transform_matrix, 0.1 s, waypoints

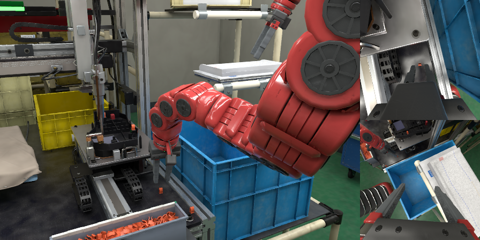R 683 -168 1198, 26 35 -90, 84 -54 3, 80. L 649 177 856, 34 -5 -94, -14 -99 0, 24. Camera -104 489 1304, 85 -42 -31, -44 -90 0
right matrix: 0.477 0.840 0.258 0.683 0.764 -0.541 0.351 -0.168 0.435 0.029 -0.900 1.198; gripper: 0.080
left matrix: 0.931 -0.143 0.336 0.649 -0.134 -0.990 -0.052 0.177 0.340 0.003 -0.941 0.856; gripper: 0.024

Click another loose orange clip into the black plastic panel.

right matrix: 0.477 0.840 0.259 0.683 0.764 -0.542 0.351 -0.168 0.435 0.030 -0.900 1.198
left matrix: 0.931 -0.144 0.335 0.651 -0.134 -0.990 -0.052 0.177 0.339 0.004 -0.941 0.853
